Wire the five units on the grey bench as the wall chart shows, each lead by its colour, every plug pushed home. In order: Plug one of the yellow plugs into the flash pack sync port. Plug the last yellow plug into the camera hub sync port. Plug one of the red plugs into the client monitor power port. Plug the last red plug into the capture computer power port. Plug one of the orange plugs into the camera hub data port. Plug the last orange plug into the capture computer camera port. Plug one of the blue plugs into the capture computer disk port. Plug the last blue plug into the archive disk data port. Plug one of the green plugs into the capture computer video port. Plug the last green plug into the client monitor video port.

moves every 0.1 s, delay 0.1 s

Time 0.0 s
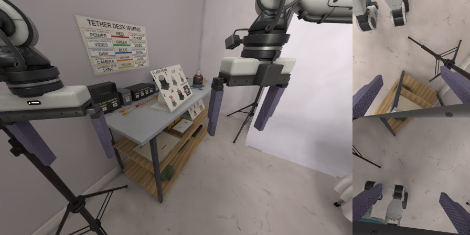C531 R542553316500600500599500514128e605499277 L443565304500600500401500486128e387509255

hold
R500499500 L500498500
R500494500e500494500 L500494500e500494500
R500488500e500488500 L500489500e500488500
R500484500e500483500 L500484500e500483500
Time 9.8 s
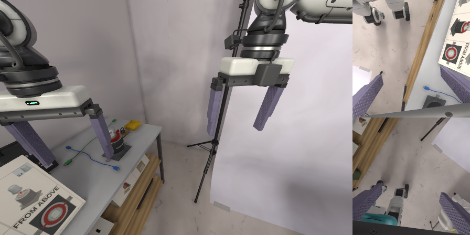C531 R542553316500600500599500514128e602499283 L442565304500600500401500486128e384509255

B561504574
B558504570
B553504565
B548503558
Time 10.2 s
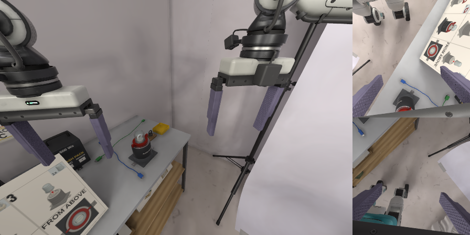C531 R542553316500600500599500514128e603499282 L442565304500600500401500486128e385509255

R500499498 B542502551
B535501543
B528501534
L501500499 B520500525
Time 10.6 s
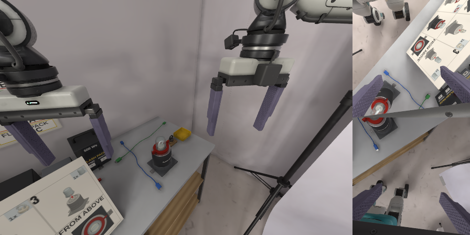C531 R542553316500600500599500514128e604499279 L442565304500600500401500486128e386509255

B512500515
R502500498
L501499499
R501499499
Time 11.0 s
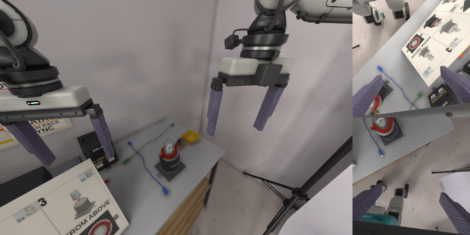C531 R542553315500600500599500514128e605499276 L443565304500600500401500486128e387509255

hold
hold
hold
hold
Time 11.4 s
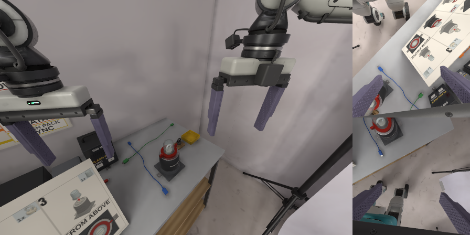C531 R542553315500600500599500514128e605499277 L443565304500600500401500486128e387509255

L495502499497492499460
L490504499495483499460
L486506498493477498460
L484506497491473498500
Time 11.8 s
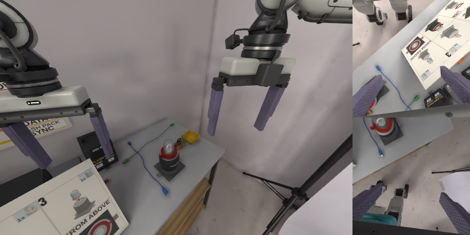C531 R542553316500600500599500514128e605499277 L440566304501600495405500469128e385510255

L483506497490471498460e495504496
L483507498491471498460e494504494
L484507499491471498462e493506494
L484507498491471497500e493507494
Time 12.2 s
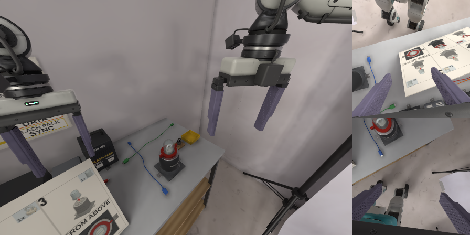C531 R542553315500600500599500514128e605499277 L432569303510598483427496432087e382513253

L484506498491472497500
L484506499491472498500
L484506499490471498500
L484506500490471498500
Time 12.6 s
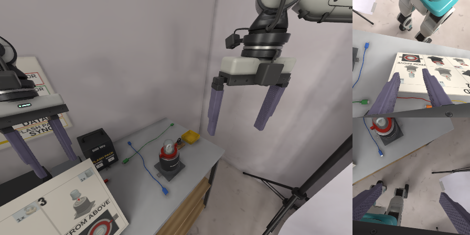C531 R542552316500600500599500514128e605499277 L425571302523594476463486408050e379516250

L484506500491471498500e492506490
L484507500491471498500e492505488
L484506500491471498500
L484506501491471498500
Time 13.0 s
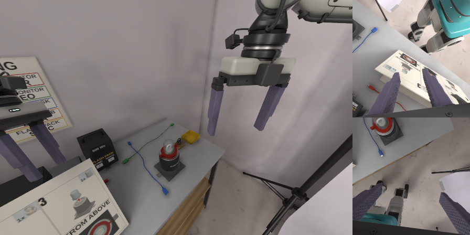C531 R542553316500600500599500514128e605499277 L418574302537590476506472404050e375520245

L484506502491472498500
L484506501491472498500
L484506502491471498500
L485508502491472498500
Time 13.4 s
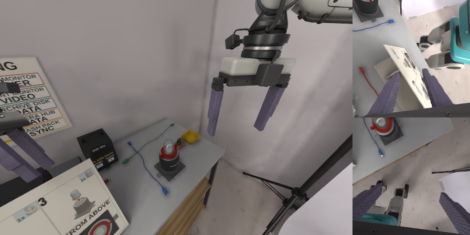C531 R542553315500600500599500514128e605499277 L411577303549585483544459421050e371524239

L491514498492477498500
L498520495495483499500
L504524492498491500500e492520485
L509524491e494519490
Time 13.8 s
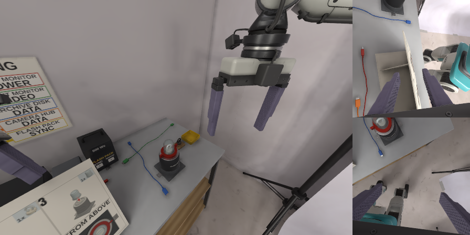C531 R542553316500600500599500514128e605499277 L408584302555583491565450443050e368531232

L510524491500500500500
L510522492
L506513495
hold
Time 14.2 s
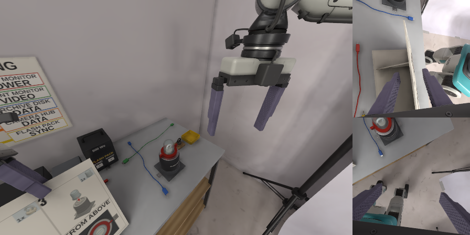C531 R542553316500600500599500514128e605499277 L412594298555583491566450443050e366535229

L500500500
hold
L500500500500500500460
L500500500500500500460
L500500500500500500460
hold
L500500500500500500467
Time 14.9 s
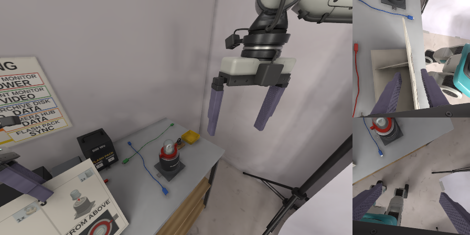C531 R542553316500600500599500514128e605499277 L412594298555583491566450443022e366535229

hold
hold
hold
L501501499
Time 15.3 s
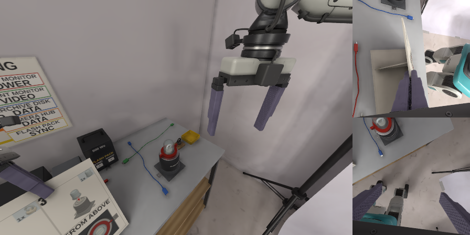C531 R542553316500600500599500514128e605499277 L412594298555583491566450443003e366535229

L509501494500503500500
L518501487500505500500
L521501484500506500500
L519501485500505500500
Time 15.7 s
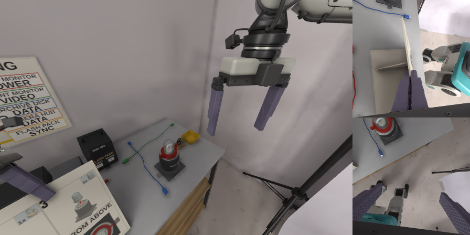C531 R542553316500600500599500514128e605499277 L417594295555583489563450440003e366536228

L511501491500503500500
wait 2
L501501499500501500540
L501501499500501500540
L501501499500501500540
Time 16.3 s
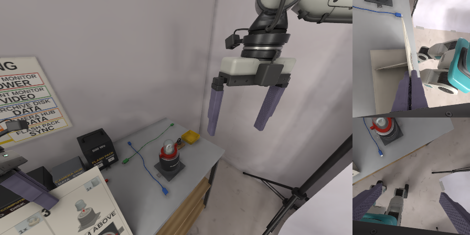C531 R542553316500600500599500514128e605499277 L421594292554583487561450438003e366536228

L500501500500500500540
L500500500500500500540
L500499500500500500522
hold
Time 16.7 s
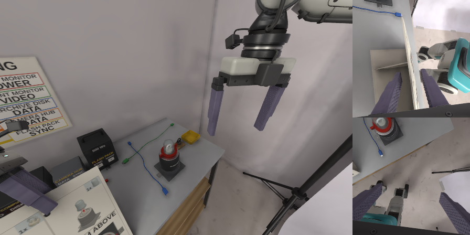C531 R542553316500600500599500514128e605499277 L421594291554583487561450438043e366536228

L500500500
L499498501
L495488505
L490476510
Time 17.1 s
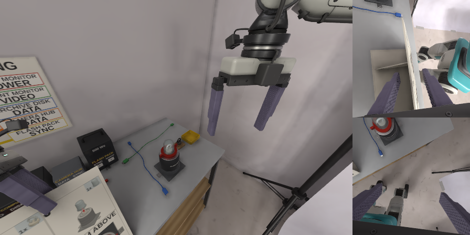C531 R542553316500600500599500514128e605499277 L420592292555583486561450438050e366535228

L486469514501501503500
L484470515502502508500e506481513
L483481514504502516500e507478512
L483493512506503524500
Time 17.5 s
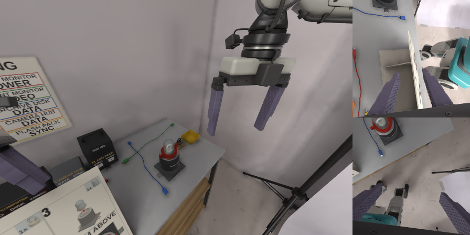C531 R542553315500600500599500514128e605499277 L413580299543589489565460435050e369528233

L484498510508504527500
L485498510508504526500
L487497509506503521500
L490498506504502515500
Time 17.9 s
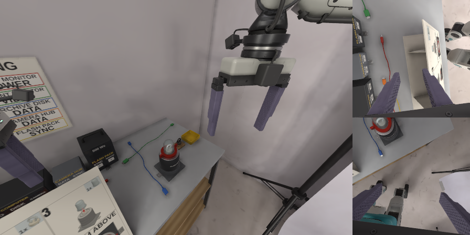C531 R542553316500600500599500514128e605499277 L408579303510599497570491429050e371523236

L495499503502501508500
hold
hold
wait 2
L487513497501500499476
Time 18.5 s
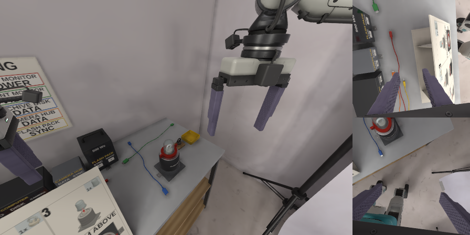C531 R542553316500600500599500514128e605499277 L406579304500600500569500428050e372520237

L474525495502500497500
L465533493503500496500
L460537493504500496500
L459540492505501496500
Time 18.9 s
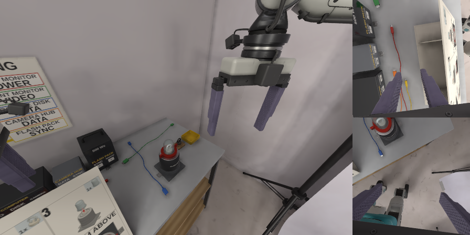C531 R542553316500600500599500514128e605499277 L394590302505600503569499428026e367532227

L459539492505501497500
L459539492504500497500
L459539492504500496500
L458539492504500496500
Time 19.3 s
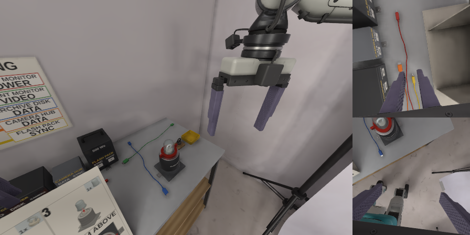C531 R542553316500600500599500514128e605499277 L376608299511599510569499427026e365543216

L458539492504500497500
L459539492504500497500
L460537492504500497500
L465531494504501497500
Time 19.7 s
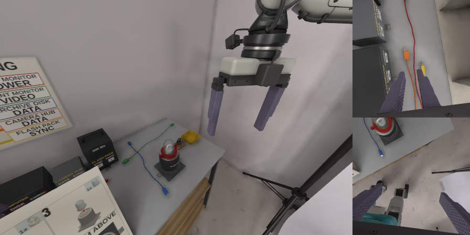C531 R542553316500600500599500514128e605499277 L357625295518597515568499427026e365546214

L473524496503501498500
L485513498502500500500
L496504499
hold
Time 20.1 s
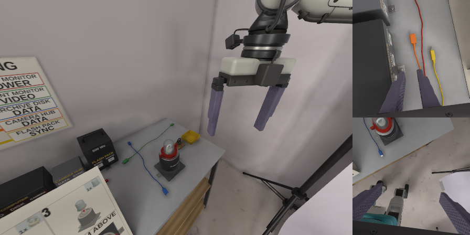C531 R542553315500600500599500514128e605499277 L348634293521596519568500427026e365546216

hold
hold
hold
L514505496
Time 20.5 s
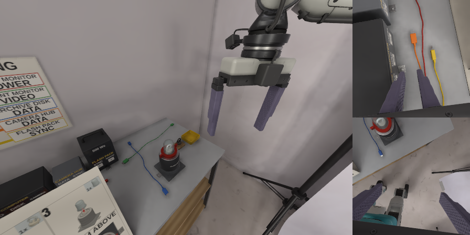C531 R542553316500600500599500514128e605499277 L348634294520596519568500427026e365546216

L528511492500499500500
L536514490
L538516490500499500500
L530520492
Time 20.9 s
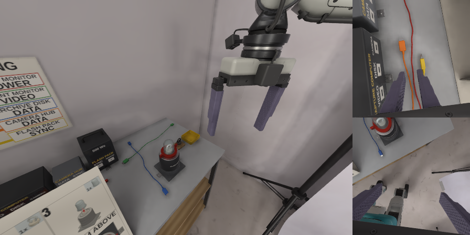C531 R542553316500600500599500514128e605499277 L362640290519596519569501428026e365549208

L519525495500499499500
L509526498
L503522501
L500513500
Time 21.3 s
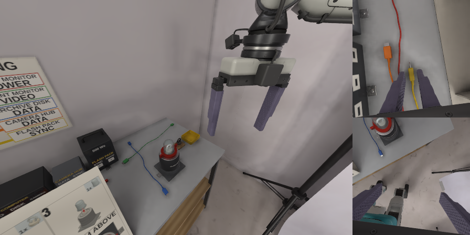C531 R542553316500600500599500514128e605499277 L367650288520596519570500428026e365549211

L500504500
hold
hold
L500500500500500500474
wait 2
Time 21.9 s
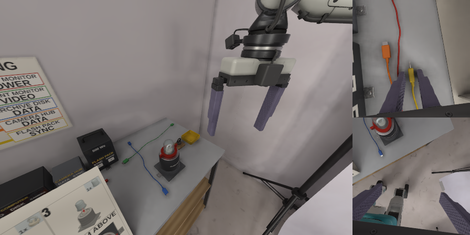C531 R542553315500600500599500514128e605499277 L367651288520596519570500428026e365549211

hold
L500497500
L501483501
L503469504500497500500
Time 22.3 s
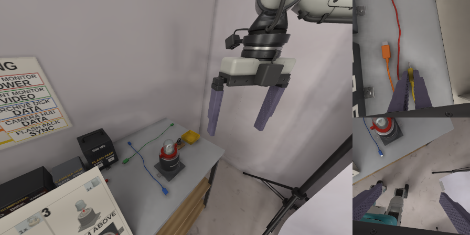C531 R542553315500600500599500514128e605499277 L367650288520596519570500428011e365549209

L513472519500486500500
L524483534500474500500
L530492543500469500500
L531496544500467500500
